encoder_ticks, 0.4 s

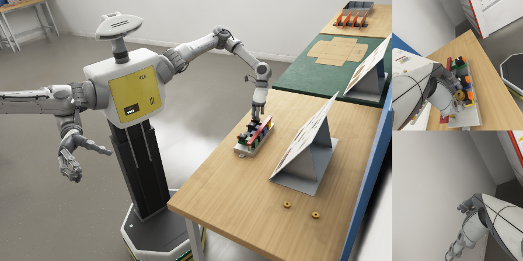R joints -48 115 63 144 -151 70 -11, 529 -323 428, 85 42 -31, 48 -86 17, 104, tips 9 -10 133, 25 112 135, 7 113 135, -11 113 131. L joints -50 85 19 100 -51 50 97, 333 534 93, -2 0 -100, -61 80 1, 28, tips 15 -28 134, 25 -72 135, 7 -72 135, -11 -43 69. Torso joints 801. Base. Camera 1237 -404 935, -70 43 -57, 59 80 -11
1503,3352,2769,3686,325,2843,1923,104,9,-10,133,25,112,135,7,113,135,-11,113,131,1481,3018,2262,3190,1470,2617,3151,28,15,-28,134,25,-72,135,7,-72,135,-11,-43,69,801,0,0,2048

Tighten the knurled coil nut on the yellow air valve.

1508,3355,2764,3683,328,2843,1923,104,9,-10,133,25,112,135,7,113,135,-11,113,131,1461,2942,2331,3239,1338,2551,3390,2,19,-65,120,23,-52,129,6,-54,128,-11,-43,68,800,0,0,2048
